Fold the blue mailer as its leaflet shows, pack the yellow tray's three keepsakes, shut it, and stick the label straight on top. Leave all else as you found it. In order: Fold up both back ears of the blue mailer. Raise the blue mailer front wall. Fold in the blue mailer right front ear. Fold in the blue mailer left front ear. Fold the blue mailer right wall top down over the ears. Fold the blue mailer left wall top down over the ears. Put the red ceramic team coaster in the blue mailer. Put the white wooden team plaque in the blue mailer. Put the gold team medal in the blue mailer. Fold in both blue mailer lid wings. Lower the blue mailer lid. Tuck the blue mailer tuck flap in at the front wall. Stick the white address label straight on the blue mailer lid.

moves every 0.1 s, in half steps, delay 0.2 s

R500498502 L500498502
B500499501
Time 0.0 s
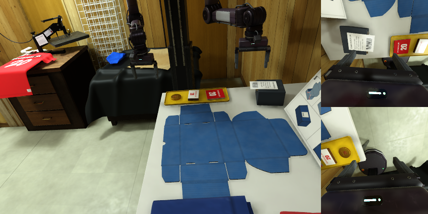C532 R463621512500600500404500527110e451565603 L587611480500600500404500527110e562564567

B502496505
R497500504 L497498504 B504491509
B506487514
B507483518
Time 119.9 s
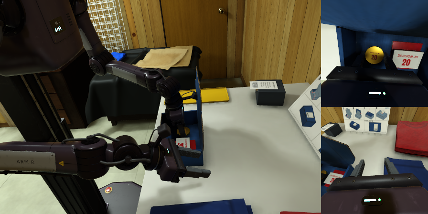C532 R512616352585550517519500402060e377572338 L502649427516599499493500400055e421580480

hold
hold
L498500502
hold
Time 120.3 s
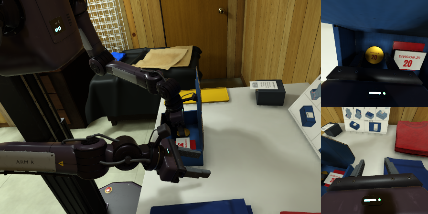C532 R512616352585550517519500402060e377572338 L502650427516599499493501400066e422580480

hold
hold
R500498502 L500472502498500489500
R502498502500502500500 L500444502498500477500
R499498504 L496436501498500475500
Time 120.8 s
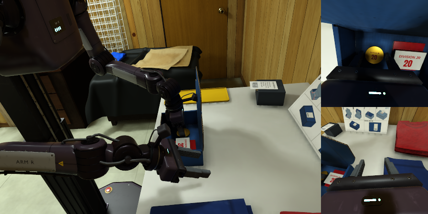C532 R512616352585550517519500402060e377572338 L502650427515599499493501400066e422580480

L493436503498500477500
L490434510498500486500
L488434522499500492494
L491442551499500482500
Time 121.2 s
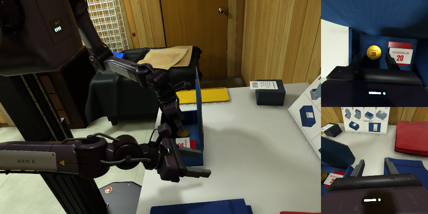C532 R513616352585550516519500402060e377572339 L502637427532595498493500400066e420579491

L494452580498500465500e501446634
L494458592495500459500e523412660
R497498504498500500500 L500458595495502457500e530394643
L513466588495506461500e515404604
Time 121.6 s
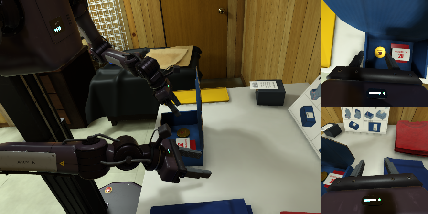C532 R513616352585550516519501402060e377572339 L500624437547588497493501400066e417572509

L533476579494512464500
L555486568496520467500
L572492563495524469500
L579496560493526470500
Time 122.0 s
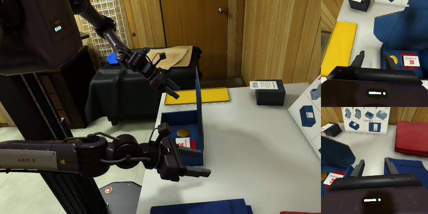C532 R513616352585550516519500402060e377572339 L503617457571570490488499401060e420552534

L572496555495524473500
L541498533496516485500
hold
L498498500500500498500
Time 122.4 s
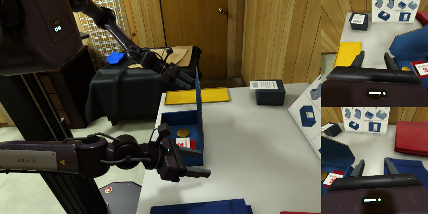C532 R513616352585550516519500402060e377572339 L520616470581552474469500405060e420543540

L496498497
hold
hold
hold
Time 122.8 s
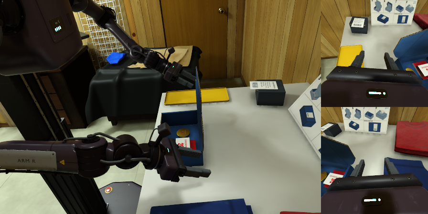C532 R512616352585550516519500402060e377572339 L521616472582550471467500406060e421542541

R540500517 L537498476
R574500533 L569498453e543544463
R555498532 L552500458
R514500523 L510500475
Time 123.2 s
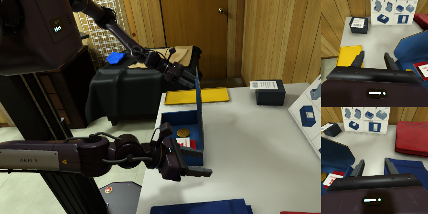C532 R516616354585550516519500402060e381573339 L525616470582550472467500406060e422545539

R485496518 L480496484
R471494515 L467494488
R471496517502498498500 L468496486500504500500
R476498524502494498500 L471500479498508500500
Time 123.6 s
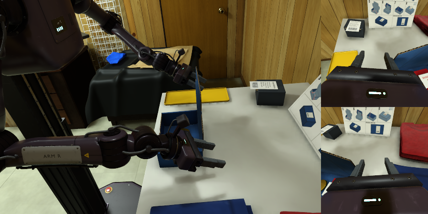C532 R523616359585550516518500402060e386576342 L531616463582550472467500405059e426549535

R475500530500492500500 L468500474498508500500
R468500535500490500500 L460498471498508500500
R463496538502490498500 L455496466498508500500
R462500530 L457500476500504500500
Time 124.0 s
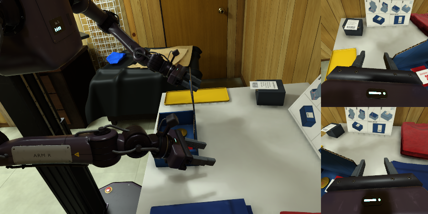C532 R517616361585550517520499402056e381574342 L525616462581550470464501407056e424548536

R469500527500496500500 L465500478500504500500
R477498527500494500500 L474498475500506500500
R490498521500484500500 L485498479500516500500
R500500514500474500500 L497498483500526500500
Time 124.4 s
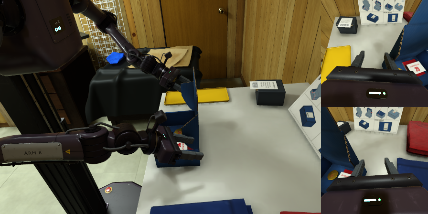C532 R509616369584550523526500404060e375572342 L515616456579550465459500409059e422548537

R505500509500470500500 L502498486500530500500
R504500511500470500500 L502498486500530500500
R502500511500470500500 L502500488500530500500
R500498510500468500500 L500498488500530500500
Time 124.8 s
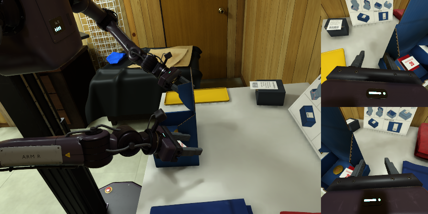C532 R509616372579550536541500409060e379571336 L515616452572550452445500417059e423545538

R504498513500466500500 L501498484500532500500
R507498517500464500500 L503498480500536500500
R507498517500464500500 L503498480500538500500
R507498517500464500500 L503500480500536500500
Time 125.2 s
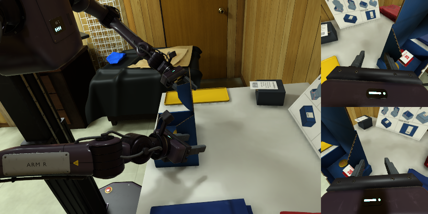C532 R510616375568550554562500422059e389570327 L516616450559550437427500432059e427543539

R507498517500464500500 L503500480500536500500
R505498517500464500500 L503500480500536500500
R505498517500466500500 L501500480500534500500
R505498517500470500500 L501500480500530500500
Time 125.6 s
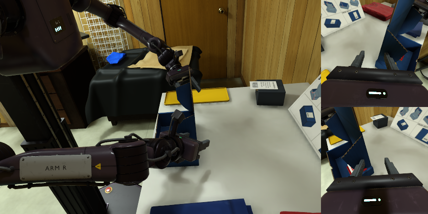C532 R512616378551550570581500442060e403568321 L517616447539550423411500455059e434543537

R503498517500470500500 L499500482500530500500
R503498517500470500500 L499500482500530500500
R503498517500470500500 L499500482500530498500
R503498517502472498496 L499498482500528498497
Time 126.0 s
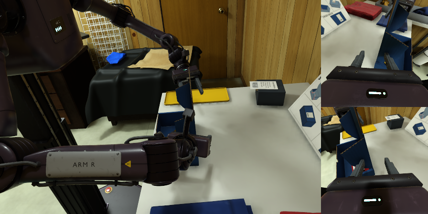C532 R513616381531550581593500464060e419564320 L518616443519550415402499478059e444543532

R499494516513480496500e558476508 L497496483490520498500
R495492517523488496500e544478505 L492492485478512500500
R493492515525492496500e541484509 L490492486474508500500
R495492517525492496488e540484515 L491492482474508500500
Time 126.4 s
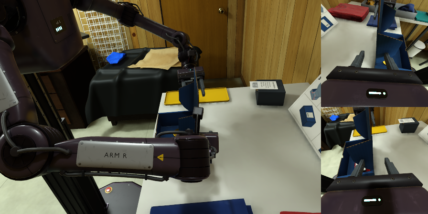C532 R514615384515546587599501483060e433559321 L518615441501547412400500498060e453542525

R502494537515496496500e530492515 L494496462484506499488
R508498560505500497488e515506517 L498498439494502499476
R510498571 L502498431
R511498565500500500500 L501500435
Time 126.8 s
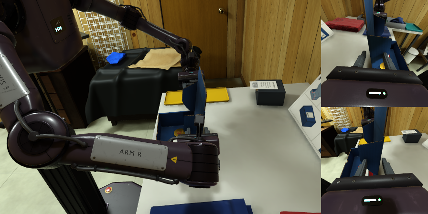C532 R513614388510531594599501489044e439556322 L517614436495531405400499505045e456545519

R509498540 L502498462
L500500488
L498500498502498500497
R496498499500502500482 L496500499502498500490
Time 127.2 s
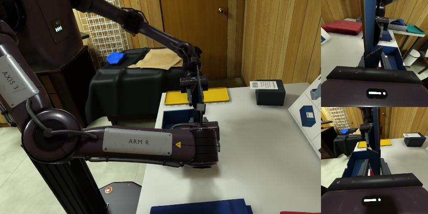C532 R516614400510531595599501489033e441558327 L518614424495530405400500505033e458548514

L496500499500500498490
L498498498502500498490
R500498498500500498500
R498498500 L498498500
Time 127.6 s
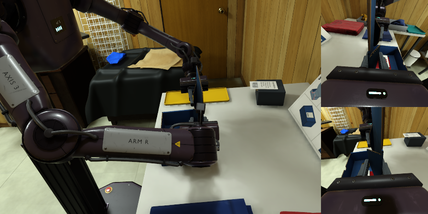C532 R516614401511531595599501489033e441559327 L518614424496530405400500504023e458549514

hold
hold
hold
hold
hold
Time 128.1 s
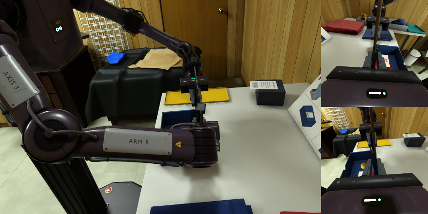C532 R516614400511531595599500489015e441559327 L518614423496531405400500504015e458548514

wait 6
R496498501
hold
hold
hold
R489496502500500500540 L489498502498500500540
R483496503500500500540 L484498501498500500540
R481496503500500500540 L479498503500500500540
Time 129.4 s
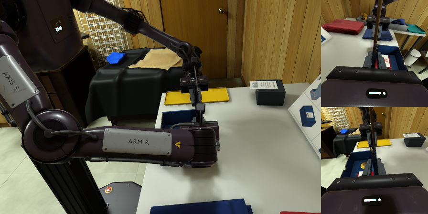C532 R516614400510531595599500489015e441559327 L518614423496531405400500504015e458548514

R481498503500500500540 L479498503500500500540
R482498501500502500540 L480498501500498500540
R482498501500502500540 L482498501500500500540
R482498501500500500540 L482500501500500500540
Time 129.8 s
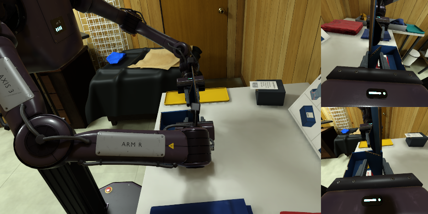C532 R512614401510531595599500489048e437560325 L514614424496531405400500504034e456549517

R484498501500500500540 L484498499500500500540
R489498502500500500539 L490498500500500500535
R493500495 L495498505
R493500468 L501500533
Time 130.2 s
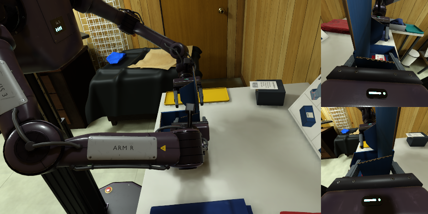C532 R509614401511531594599501489094e433561324 L511614424496531405400500504098e453549519

R492498440 L504498561
R492496430 L504498572
R492498428 L502498573
R492498428 L502498573
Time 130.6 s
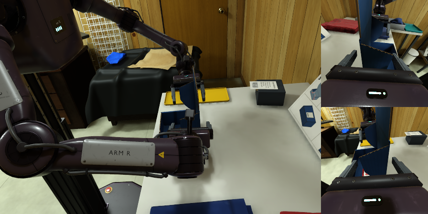C532 R508614392511531594599501489104e432559321 L511614433496531405400500504105e452548522

R491498432 L505500568
R493498458 L503500541
L498498512
hold
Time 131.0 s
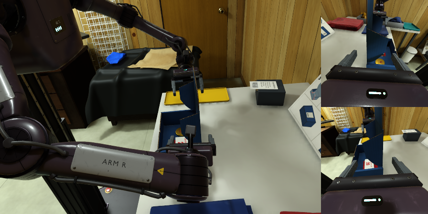C532 R507614377511531594599500488104e433554316 L512614448496531405400500504105e451543526

R498498502
hold
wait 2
R507508493480498501460 L494478499503488482460e457492537
R516518487459494503460 L490454498508474463460e415482571
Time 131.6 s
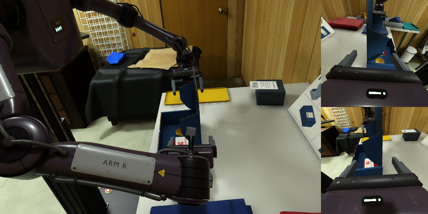C532 R507614376511531595599501489104e434554315 L512614449496531405400500504105e451543526

R517518483451494504460 L487440504509468457460
R517520481449494503500 L489438504510468455500
R523528482447496503500 L489438502510468455463
R526534488447498503460 L492436501510468455500
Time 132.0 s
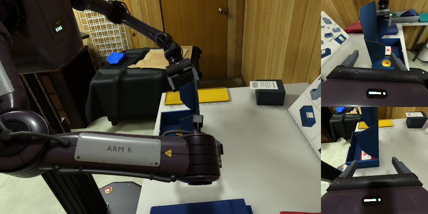C532 R510618373506557582600500493102e436550314 L511605449522535409404526487088e436539538

R523540494449500503460 L492436501509468457500
R523542498449500503460 L490438500509468457500
R523542498447500503460 L496442487515468458500
R521538497449500503460 L505448470522468463500
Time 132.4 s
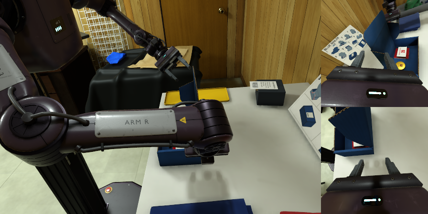C532 R516627371503585553600500494057e444547317 L509591449554529421424557469058e423530546

R513524498467500503464 L516456452529468471500
L522460441535468473500
R497502495 L521460435537466476500
L520460432539466476500e531628402
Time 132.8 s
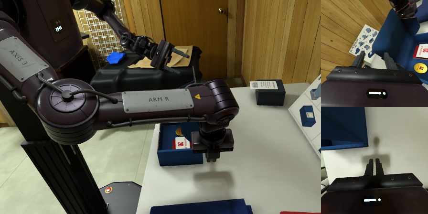C532 R521633371501597526600500494000e453546326 L512580442578525442450580468058e422534545

L521460437539466476500e544624374
L521460439536468478500e548612348
L519462438536468478500e544594327
L519460438537466476500e529570316
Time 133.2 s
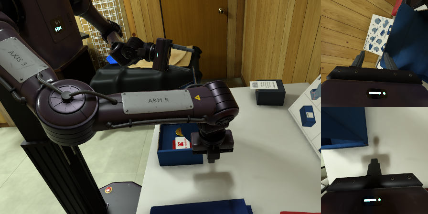C532 R520633370501597526600500494000e453546326 L517572428593523471472595483058e428560525

L509470457525476484500e510538370
L501486484511490494500
hold
hold
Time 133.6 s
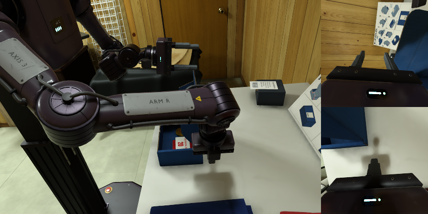C532 R520634370501596526600500494000e453546326 L520565417599515493485599500058e434575491

hold
hold
hold
R498498498
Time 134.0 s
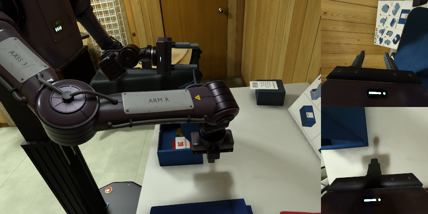C532 R520633371501597526600500494000e453546326 L521565418599514494486599501058e434575490

hold
hold
L520516503e489506496
L534534502e485506493
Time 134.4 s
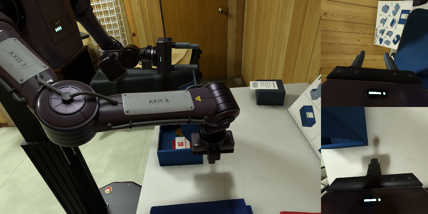C532 R520634370501596526600500494000e453546326 L521565417599514494486599501058e434575490

L514532502
L483520503
L461514505e467510501
L452512506e450514496
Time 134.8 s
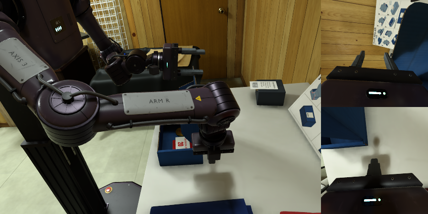C532 R521634370501597526600500494000e453546326 L525571417599514494486599501058e432576490

L455516504e446512495
R500498502 L462518506e450508496
L469526505e462506500
L473532505e475502504
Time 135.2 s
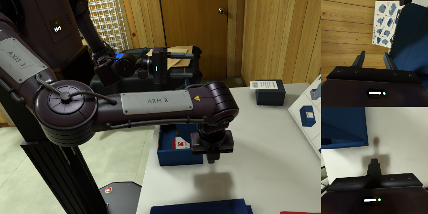C532 R520633370501597526600500494000e453546326 L515572418599513494487599501056e422578489

L475540504e483500507
L479548505e486500508
L479556505501500506500e481502505
L473552505500500510500e464502500
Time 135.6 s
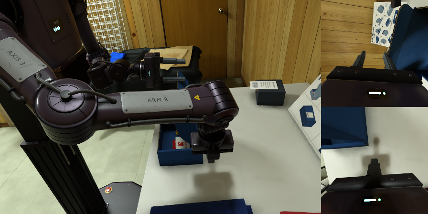C532 R520633370502597526600500494000e454546327 L509577418599513494487599501055e415579490

L452556506501500520500e444500495
L436560507501500531500
L442560506503500531500
R498500510 L462554506502500527500
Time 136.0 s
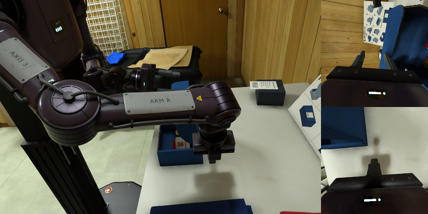C532 R521634370501597526600500494000e454546326 L501589419597525494475597501057e407579491

R502504547 L475552506502500525500
R505506588 L477548504502498523500
R506508609 L485530504502498514500
R504508608 L493512503
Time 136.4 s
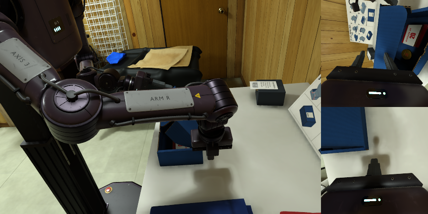C532 R521634377501596526600500494000e455547328 L493600419590543494457590503057e400579490

R504506608 L497504504
R504506606
R504506606
R503506600 L502502502500500500500
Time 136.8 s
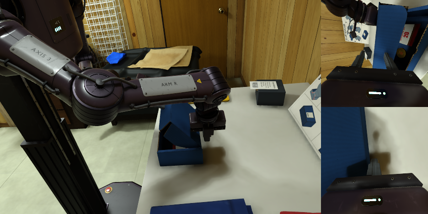C532 R522636401501597526600500494000e460549343 L491602419588547495453588503058e399579489

R502504561
R499500518
hold
hold
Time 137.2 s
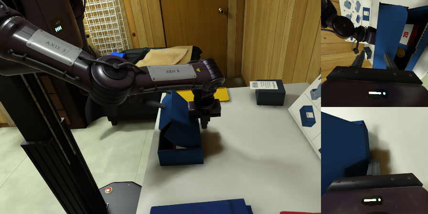C532 R523638418501597526600500494000e464549358 L491602420588547495453588502057e399579489

hold
hold
R490498500 L488524500501500506497
R482498501 L475548502500500514500
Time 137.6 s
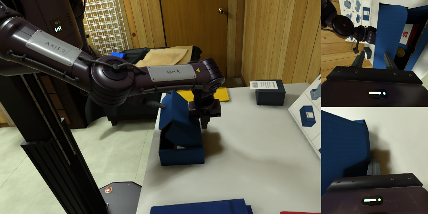C532 R523637418501597526600500494000e464549358 L491602420588547495453588503058e399579489

R484498499 L471556501501500516500
L476552500502500514500
R494500499498500500500 L490540500501500508500
L504526501500500502486
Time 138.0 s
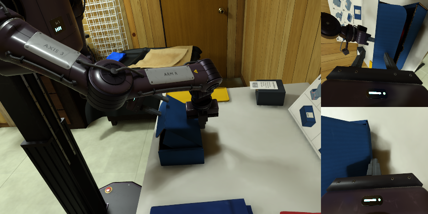C532 R521637418502597526600500494000e463550356 L487612420583555495445583503057e397578489

L508522499499500504500
L506526501501500506500
L500532500500500500500
L494536501499500494497
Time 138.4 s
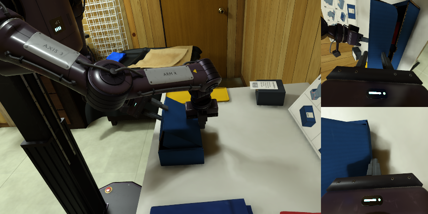C532 R521637418502597525600499494000e463550356 L486618420580559495441581503041e397578489

L494532501499500492500
L496522501501500496500
L493510503502500513500
L489502502503500529500
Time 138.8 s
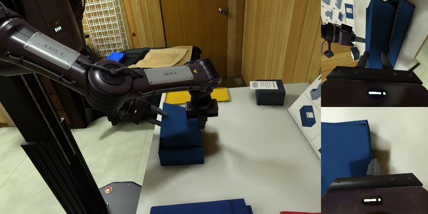C532 R521637418502597525600499494000e463550356 L485625420582557495443582503039e396578490

L486496502502500535500e508504487
L482496501502500535500
L486500502502500535500
L488504500502500537500
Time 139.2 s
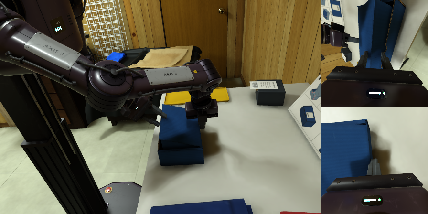C532 R520638418502597525600500494000e462550356 L482626420566575496425566505039e397579487

L492504501504500537500
L492506501502500535500
L490518498501500529500
L490532500503500521500
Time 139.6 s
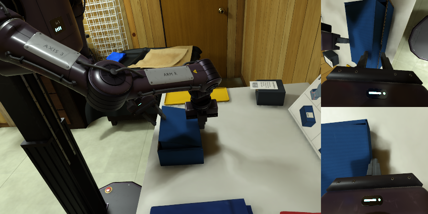C532 R520637418502597525600500494000e462550356 L481627420546589498411546505038e400580481

L492534501502500514500
L494530501500500510500
L496522501
L498514502
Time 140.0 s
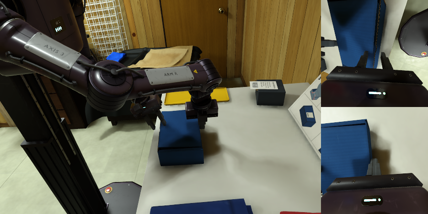C532 R520637418502597525600500494000e462550356 L479634420532595498405532506038e402580476

hold
hold
hold
Le512500510
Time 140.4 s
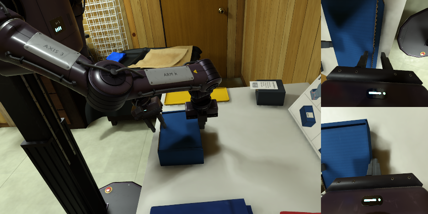C532 R520637418502597525600500494000e462550356 L479636420531595498405531506038e400580476

L500500500e531502534
L500500500e540500549
Le538498549
Le531496544
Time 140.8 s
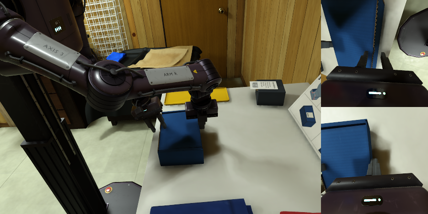C532 R520637418502597525600500494000e462550356 L479636420531595498405531506038e404580479

Le524494539
L498500500e519492532
Le516492527
L498500500500500502500e514494525
